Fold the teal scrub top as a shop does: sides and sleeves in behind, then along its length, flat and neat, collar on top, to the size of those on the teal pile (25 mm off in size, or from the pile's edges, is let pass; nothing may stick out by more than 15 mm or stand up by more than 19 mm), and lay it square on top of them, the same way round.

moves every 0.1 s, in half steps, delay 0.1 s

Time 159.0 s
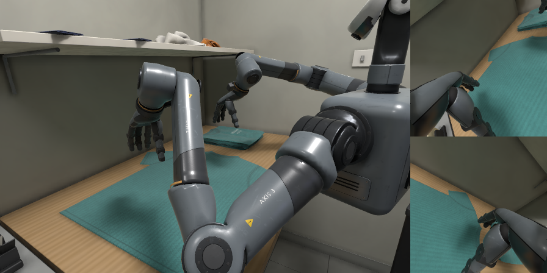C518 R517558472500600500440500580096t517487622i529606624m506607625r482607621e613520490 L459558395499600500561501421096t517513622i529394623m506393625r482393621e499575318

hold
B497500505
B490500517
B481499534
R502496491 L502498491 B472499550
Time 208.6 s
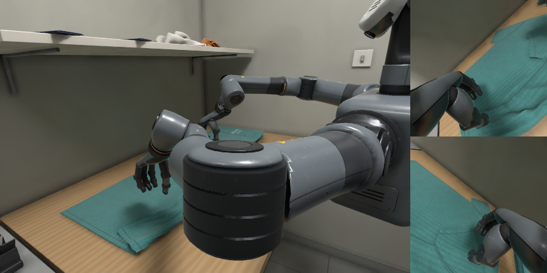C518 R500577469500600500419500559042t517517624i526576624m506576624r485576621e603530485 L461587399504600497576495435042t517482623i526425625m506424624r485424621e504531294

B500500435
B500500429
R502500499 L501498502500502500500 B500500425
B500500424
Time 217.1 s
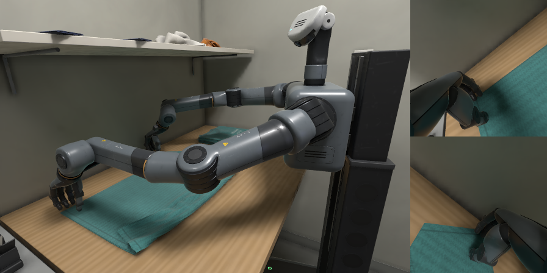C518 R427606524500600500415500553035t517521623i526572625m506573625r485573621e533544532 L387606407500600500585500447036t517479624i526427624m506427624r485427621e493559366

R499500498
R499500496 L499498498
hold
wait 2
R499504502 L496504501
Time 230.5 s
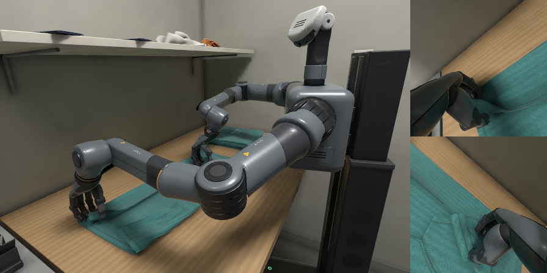C518 R492606477515598491417518552042t517518624i526576624m506576625r485575621e546538546 L412607393515599491584483448042t517483624i526424624m506424624r485424621e504560343

R526500487 L517498487e513490480
R528500487 L519500487e515492479
R531500486 L521500486
R533500483 L521500484
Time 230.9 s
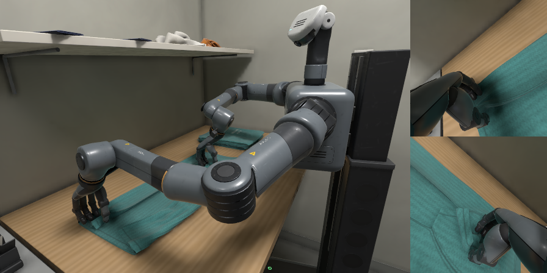C518 R498606474515598491417517553042t517518624i526576624m506576625r485575621e546538546 L416607390515599491584483448042t517483624i526424624m506424624r485424621e507558339

R534500481 L521500484
R536500480 L521500484
R538500480 L523500484
R536500480 L525500483
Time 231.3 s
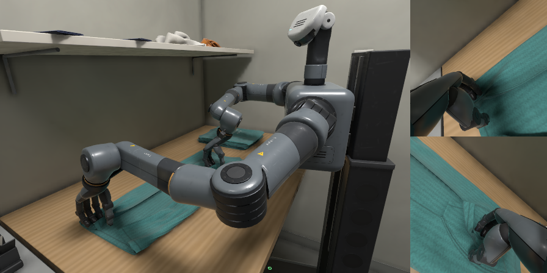C518 R506606470515598491417517552042t517518624i526576624m506576625r485576621e545538545 L420607387514599491584483448042t517483624i526424624m506424624r485424621e511557334

R534498481 L525500485
R532498481 L523498486
R530500482 L523500484
R527500485 L525498485500502500500
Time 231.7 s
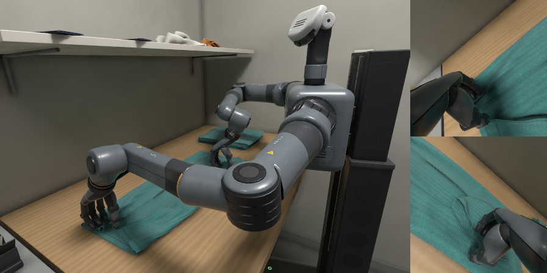C518 R513606466515599491417517552042t517518624i526576624m506576625r485576621e543539543 L425607383514599491584483448042t517483624i526424624m506424624r485424621e515555329

R523492486 L525488485500504500500
R520480489 L525480485501506502500
R514472492 L523474486503510503500
R505468497501500502500 L522472488503512503500
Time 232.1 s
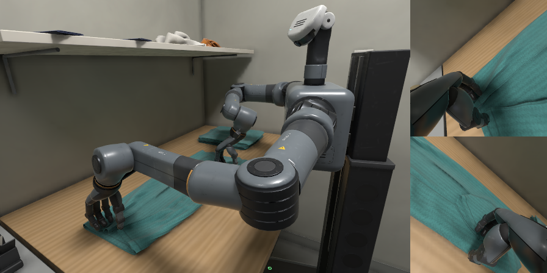C518 R518603463515598491417517552042t517518624i526576624m506576625r485576621e541539542 L431604380513599491582485445042t517483624i526424624m506424624r485424621e520551325

R498464499 L520468489503510503500
R492460500501500504500 L516464490503510503500
R486458504503500505500 L516462490503512503500
R485458504506500507500 L514462490505512505500
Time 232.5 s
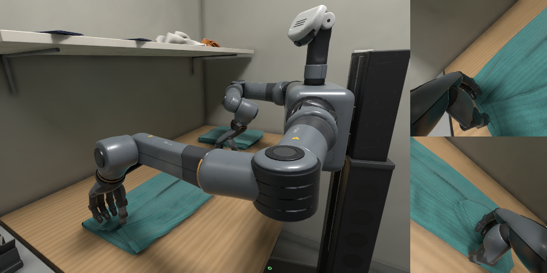C518 R517595463512599492416515553042t517518624i526576624m506576625r485576621e541535541 L434597378509599492577488438042t517483624i526424624m506424624r485424621e525544321

R483460505504500507500 L513462493505512505500
R481464505504500507500e501470496 L509466494505512505500
R487476505e501474498 L505478497e506476500
hold
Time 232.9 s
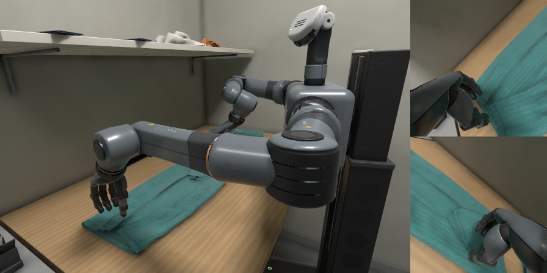C518 R513587464507600495416509553042t517518624i526576624m506576625r485576621e541529541 L437589376504600495572494431042t517483624i526424624m506424624r485424621e530537319

hold
hold
L500500500
hold
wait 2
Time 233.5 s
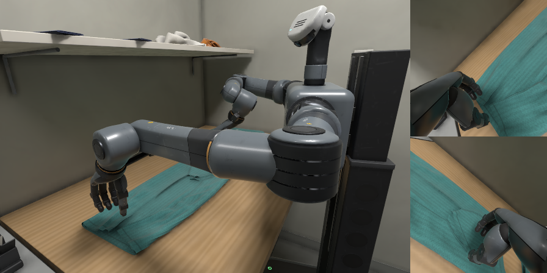C518 R513586464507600495416509553042t517518624i526576624m506576625r485576621e541528541 L437589376505600496572493431042t517483624i526424624m506424624r485424621e530536319

hold
B500500504
B500500515
B500500531
R501500498 L501500498 B500500547
B500500559
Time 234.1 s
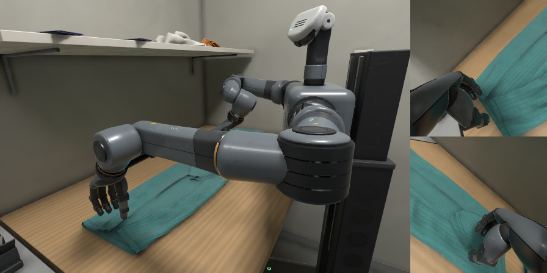C518 R511587461508600495414509550042t517518624i526576624m506576625r485576621e537528539 L439589370505600495575493434042t517483624i526424624m506424624r485424621e534536316

L501500496 B500500567
R499500498 L501500498 B500500571
B500500572
B500500568
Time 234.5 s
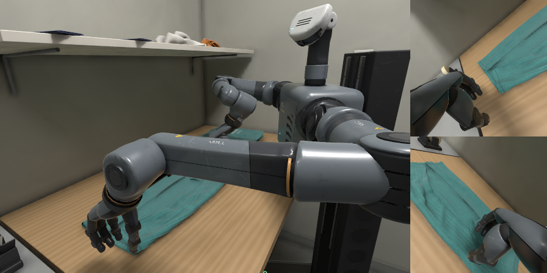C518 R507587443508600497406509532042t517518624i526576624m506576625r485576621e517528525 L454589340506600497586493449042t517483624i526424624m506424624r485424621e558535306

B500500560
B500500549
B500500536
R501500504 L499498502 B500500520
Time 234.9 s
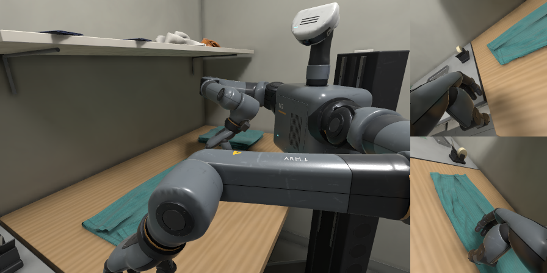C518 R507587426509600499401509514042t517518624i526576624m506576625r485576621e501528508 L473589316506600498594494466042t517483624i526424624m506424624r485424621e581535301

hold
R499500504 L497500505
hold
hold
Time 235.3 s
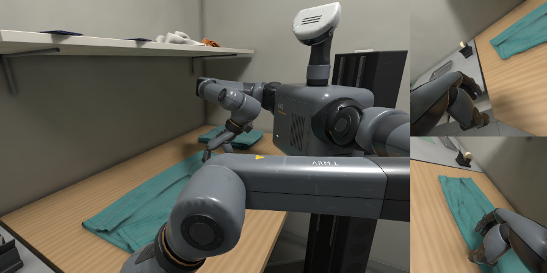C518 R507587424509600499401509511042t517518624i526576624m506576625r485576621e498528505 L477589311506600498595494469042t517483624i526424624m506425624r485424621e586535301

hold
hold
hold
R503502497497504495500
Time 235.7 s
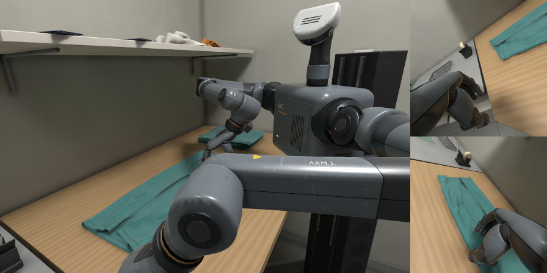C518 R507587424509600499401509511042t517518624i526576624m506576625r485576621e499528505 L477589312506600498595493469042t517483624i526424624m506425624r485424621e586536301

R510508491493512487500e498506501
R517512485486522479500e499508502
R523514477479534468500e500514500
R529514470475546459500e499518504
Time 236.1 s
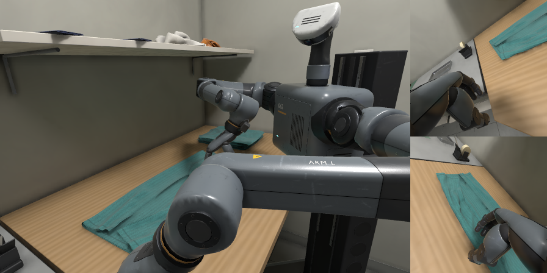C518 R509588422517598492404518519042t517518624i526576624m506576625r485576621e499529505 L477589312506600498595493469042t517483624i526424624m506425624r485424621e586536301

R532512463472558449500e501520502
R530506455472570441500e501524504
R525496446474582432500e502528506
R515486438478594425500e499530504
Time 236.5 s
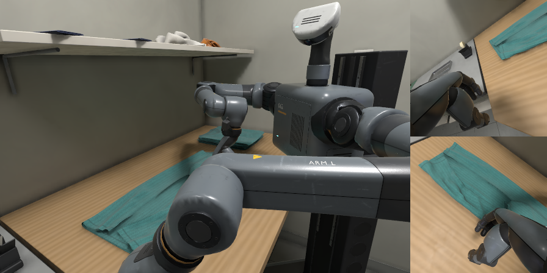C518 R516590413540583461432556548042t517518624i526576624m506576625r485576621e498534506 L477589312506600498595493469042t517483624i526424624m506425624r485424621e586536301

R499480434483604420500e502532508
R480474433490612414500e503538505
R459468436497616408500e504534509
R439470441501614402500e506538509
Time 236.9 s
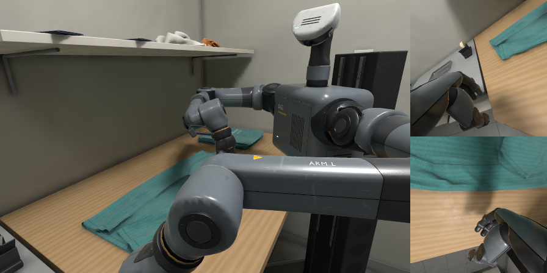C518 R516585397532552421519579559042t517518624i526576624m506576625r485576621e498540506 L477589312506600498595493469042t517483624i526424624m506425624r485424621e586536301

R418476449507612399500e506538507
R402480457508608397500e509536510
R393490470511600398500e508536508
R390498483509590400500e508532508
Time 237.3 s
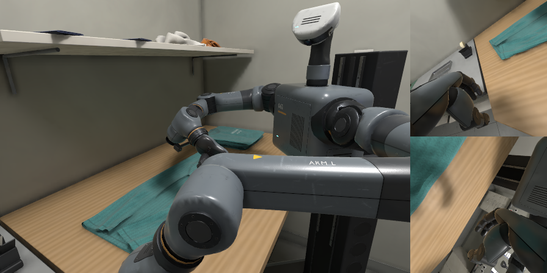C518 R498579385493546411595530508042t517518624i526576624m506576625r485576621e500547507 L477589312506600498595493469042t517483624i526424624m506425624r485424621e586536301

R391506493507580407500
R397512502505570416500
R409514509504560427500
R426516511503548439500
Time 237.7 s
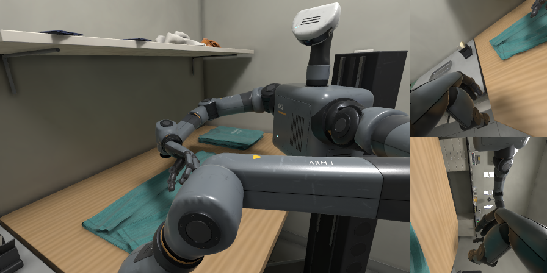C518 R475580384480562424580465451042t517518624i526576624m506576625r485576621e501554508 L477589312506600498595493469042t517483624i526424624m506425624r485424621e586536301

R443514511501536454500
R463510508499524471500
R481504505499512488500
hold
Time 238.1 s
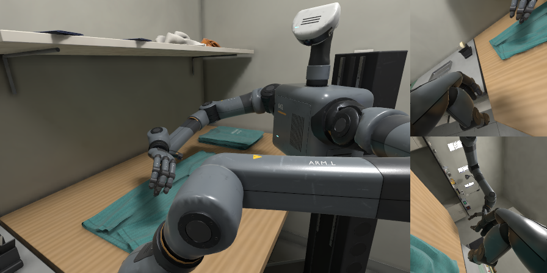C518 R462583386484569430546442433042t517518624i526576624m506576625r485576621e502557509 L477589312506600498595493469042t517483624i526424624m506425624r485424621e586536301

R500500500500502500500
hold
hold
R500498500
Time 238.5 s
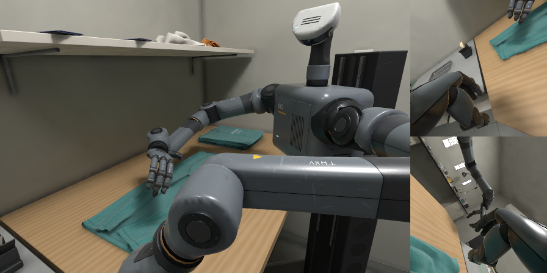C518 R461584387483569430544441432042t517518624i526576624m506576625r485576621e502557509 L477589312506600498595493469042t517483624i526424624m506425624r485424621e586536301

R489492497498504501500e497494497
R468480488494512502500e496494493
R443468480490524503500e492496484
R419458476486534502500e491496480
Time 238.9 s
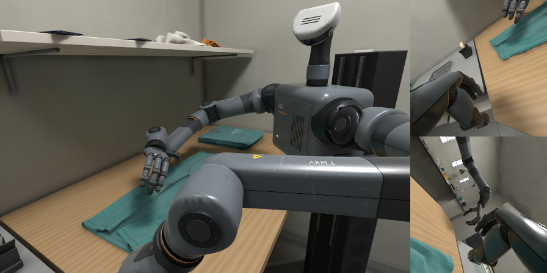C518 R456581385479567429540440431042t517518624i526576624m506576625r485576621e502557508 L477589312506600498595493469042t517483624i526424624m506425624r485424621e586536301

R397450477485542500500e492496475
R382450483489550497500e489498468
R370456494492558494500e488498464
R369472505499562488500e490496461
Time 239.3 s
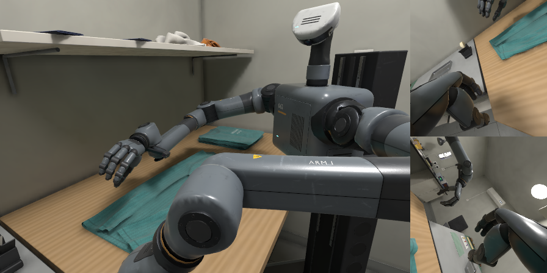C518 R432570381457561434515433428042t517518624i526576624m506576625r485576621e499555502 L477589312506600498595493469042t517483624i526424624m506425624r485424621e586536301

R376490516508562481500e488494455
R391512524514558476500e492496454
R415532530521550468500e491496451
R446550531527540460500e493496450
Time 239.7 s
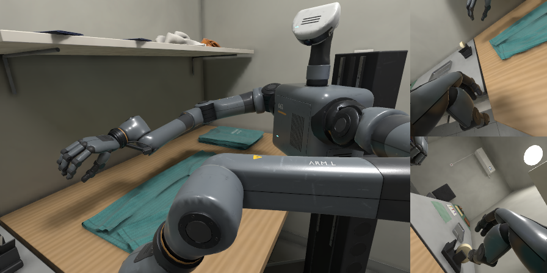C518 R407570386445573460473438426042t517518624i526576624m506576625r485576621e497553493 L477589312506600498595493469042t517483624i526424624m506425624r485424621e586536301

R477560524532528457500e495494448
R505562519534518454500e497494449
R524556514529506453500e498490453
R537550509526498456500e499490455
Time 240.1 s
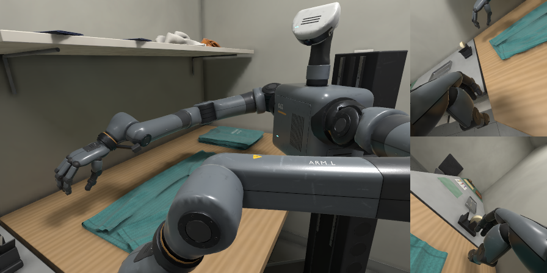C518 R404584392468594487443470423042t517518624i526576624m506576625r485576621e496552482 L477589312506600498595493469042t517483624i526424624m506425624r485424621e586536301

R542538503521490461500e502490460
R544528501514488467500e500492467
R535516499510488475500e504492474
R525510500506492484500
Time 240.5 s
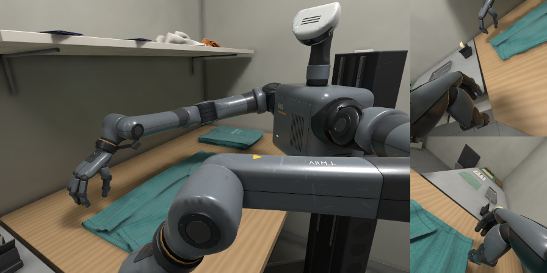C518 R414592393495600498444496417042t517518624i526576624m506576625r485576621e496550474 L477589312506600498595493469042t517483624i526424624m506425624r485424621e586536301

R513504501502496493500
hold
hold
L499500502500502500500t499501500i500499500m500499500r500499500
Rt500495500i500505501m500505500r499506500 L497500511500508500500t499505500i500495500m500494500r500495500
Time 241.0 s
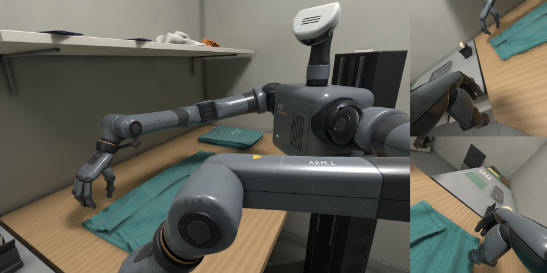C518 R417593393500600500447500415042t517518624i526576624m506576625r485576621e496549472 L477589312506600498595493469042t517483624i526424624m506425624r485424621e586536301

R500502500i500505501 L493500520501514502500
Ri500504500 L488500526501520502500t500504500m500496500
R500504500 L487498528502522501500
L487500530502524501500
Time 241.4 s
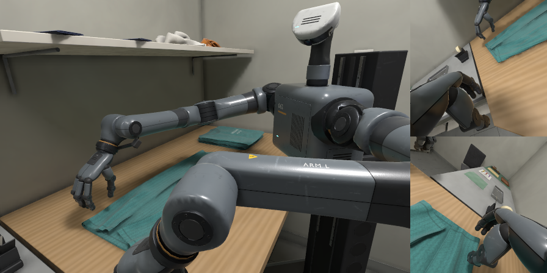C518 R417593393500600500447500415051t517514624i527580625m506581625r484581621e496550472 L475589316505600498591494460051t516487624i527420624m506419624r484419621e583539301

R500504500 L488502532502526501500
R500504500 L486500535501526502500
R500506500 L485500537501526502500
R502506499 L485502537502528501500
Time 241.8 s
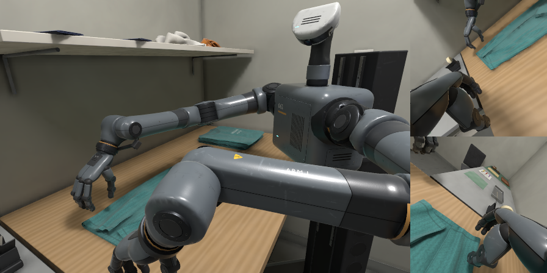C518 R416594393500600500447500415051t517513624i527580625m506581625r484581621e496550472 L472589322504600498582496443052t517487624i527420624m506419624r484419621e578545301

R502506499 L485502537502530501500
R500506500 L483500538502530501500
R500506500 L483500539502532501500
R501506502 L483502539502532501500
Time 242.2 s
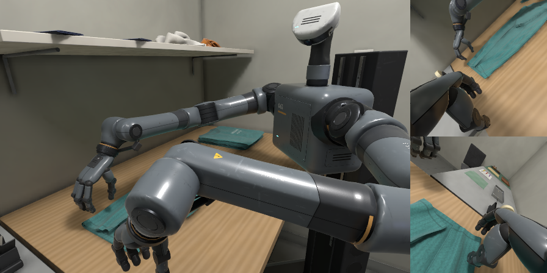C518 R417595393500600500447500415051t517513624i527580625m506581625r484581621e496551472 L469590331502600499568497427052t517487624i527420624m506419624r484419621e570551303

R501506502 L483502539501532502500
R500506500 L483502539501532502500
R500506500 L481502540502534501500
R500506500 L481504540502534501500
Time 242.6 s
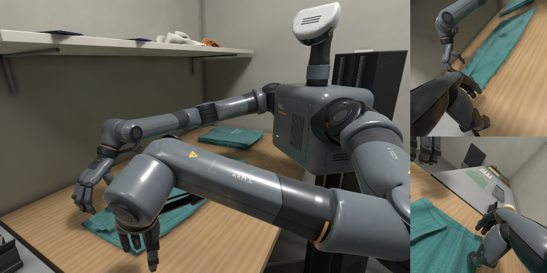C518 R417597393500600500447500415051t517513624i527580625m506581625r484581621e496551472 L465590339501600499548499412052t517487624i527420624m506419624r484419621e561555306

R500508500 L483504539500534500500
R502508499 L483504539500532500500
R500506500 L483502539501532502500
R500506500 L483504538501532502500
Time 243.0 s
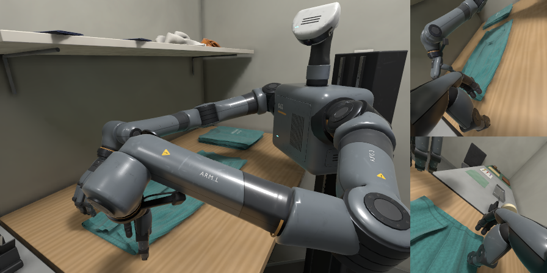C518 R417599393500600500447500415051t517513624i527580625m506581625r484581621e496552472 L461591348500600500524500403052t517487624i527420624m506419624r484419621e550558312

R500506500 L482504536500532500500
R502508501 L484506535500532500500
R501506502 L484510535500532500500
R500506500 L484514535500530500500
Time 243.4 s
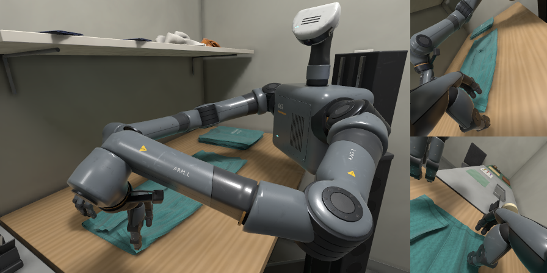C518 R417600393500600500447500415051t517513624i527580625m506581625r484581621e497553472 L458592356500600500499500400052t517487624i527420624m506419624r484419621e540559319

R500504500 L486514533500530500500
R502506499 L487516530501530502500
R502504499 L487518530501528502500
R502504499 L487520528500526500500
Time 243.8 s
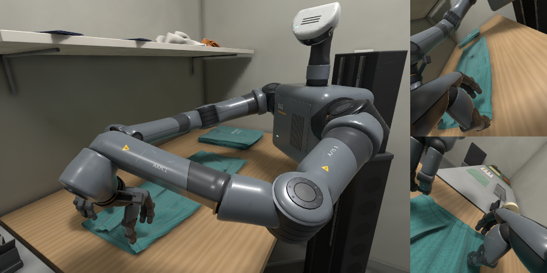C518 R417601393500600500447500415051t517513624i527580625m506581625r484581621e497553472 L454595363500600500476500403052t517487624i527420624m506419624r484419621e531559327

R500504500 L486520526500524500500
L488518526498524501500
R500502500 L490518523498522501500
L491516521500520500500
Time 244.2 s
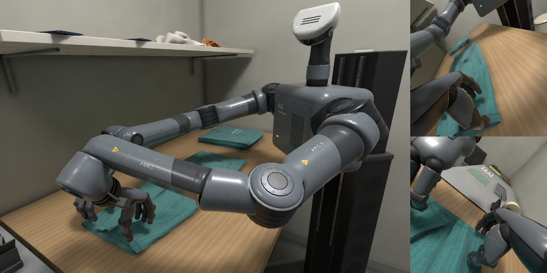C518 R417602393500600500447500415051t517513624i527580625m506581625r484581621e497554471 L451600368500600500458500409052t517487624i527420624m506419624r484419621e524558335

R502502499 L492514519500518500500
L495508512500512500500
R500500500 L499502504
hold
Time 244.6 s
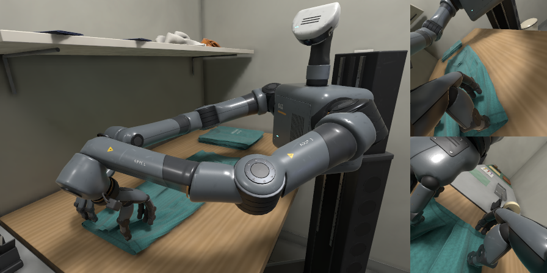C518 R417603393500600500447500415051t517513624i527580625m506581625r484581621e497554471 L450603372500600500447501415052t517487624i527420624m506419624r484419621e520557342

hold
hold
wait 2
L498500501
hold
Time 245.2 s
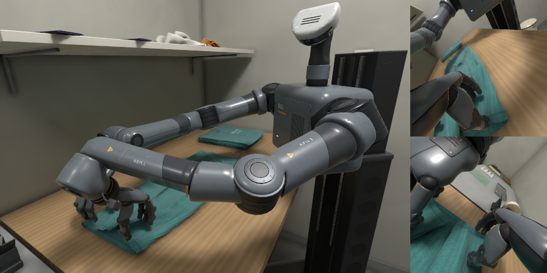C518 R417603393500600500447500415051t517513624i527580625m506581625r484581621e497554471 L450603372500600500447500415052t517487624i527420624m506419624r484419621e520557342

L501500502
hold
hold
R501506502 L501506502
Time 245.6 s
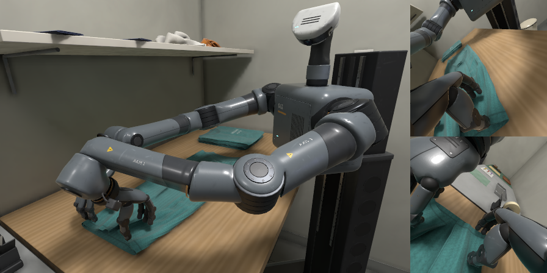C518 R417603393500600500447500415051t517513624i527580625m506581625r484581621e497554471 L450603372500600500447500415052t517487624i527420624m506419624r484419621e520557343

R501512502 L503512503
R499518504 L503518505
R499522504 L504520507e505504497
R501520504 L504520507
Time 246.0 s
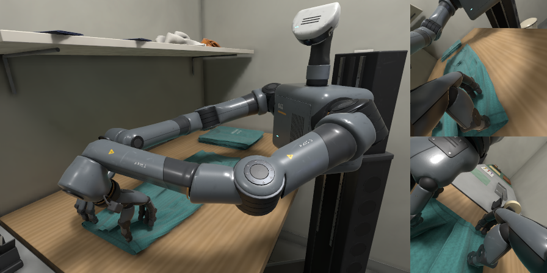C518 R417605393500600500447500415051t517513624i527580625m506581625r484581621e497555471 L450605373500600500447500415052t517487624i527420624m506419624r484419621e520558343

R501516502 L503514505
L502508501
hold
L500500500
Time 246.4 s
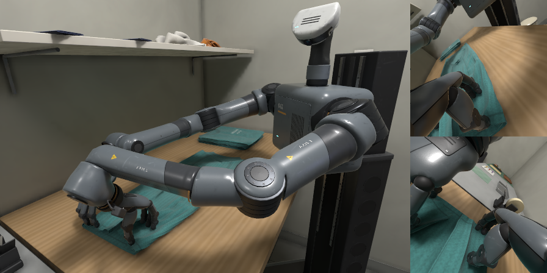C518 R417608393500600500447500415051t517513624i527580625m506581625r484581621e497556471 L451608374500600500447500415052t517487624i527420624m506419624r484419621e521559342

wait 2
R500504500 L500504500
R500506500 L500506500
R500506500
hold
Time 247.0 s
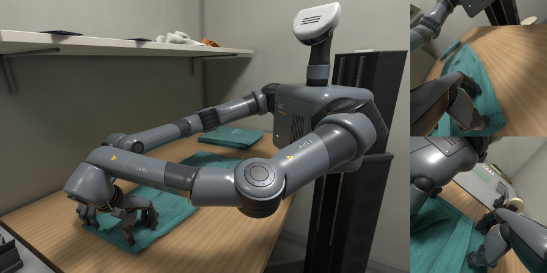C518 R417609393500600500447500415051t517513624i527580625m506581625r484581621e498557471 L451609374500600500447500415052t517487624i527420624m506419624r484419621e521559343

Rt500499500 L500502500
Ri500501500
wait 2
R501506502t500500499m500500499 L500506500
R501508502 L500508500
R500508500
L500508500500500500500
